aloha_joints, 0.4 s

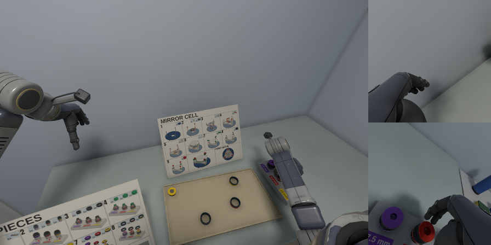R joints 66 38 -53 72 -7 -91 80, 424 -565 67, 0 0 -100, -15 -99 0, 44, tips 15 17 125, 24 77 126, 6 76 126, -10 39 62, -21 39 57. L joints 39 77 -52 92 51 -98 34, 567 210 365, 0 0 -100, -100 0 0, 96, tips 15 12 123, 21 -106 124, 4 -106 125, -13 -107 122, -28 -104 102. Torso joints 684. Base. Camera 117 -21 717, 75 -19 -63, -24 -97 0
[0.675, 1.350, -0.907, 1.611, 0.883, -1.717, 0.596, 1.00, 0.015, 0.012, 0.123, 0.021, -0.106, 0.124, 0.004, -0.106, 0.125, -0.013, -0.107, 0.122, -0.028, -0.104, 0.102, 1.149, 0.670, -0.918, 1.264, -0.119, -1.594, 1.398, 0.46, 0.015, 0.017, 0.125, 0.024, 0.077, 0.126, 0.006, 0.076, 0.126, -0.010, 0.039, 0.062, -0.021, 0.039, 0.057, 0.684, 0.000, 0.000, 0.000]

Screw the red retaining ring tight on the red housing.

[0.674, 1.349, -0.908, 1.609, 0.882, -1.715, 0.595, 1.00, 0.015, 0.012, 0.123, 0.021, -0.106, 0.124, 0.004, -0.106, 0.125, -0.013, -0.107, 0.122, -0.028, -0.104, 0.102, 1.524, 0.594, -1.083, 1.447, 0.227, -1.155, 0.499, 0.46, 0.015, 0.017, 0.125, 0.024, 0.076, 0.126, 0.006, 0.076, 0.125, -0.010, 0.040, 0.066, -0.021, 0.039, 0.059, 0.684, 0.000, 0.000, 0.000]
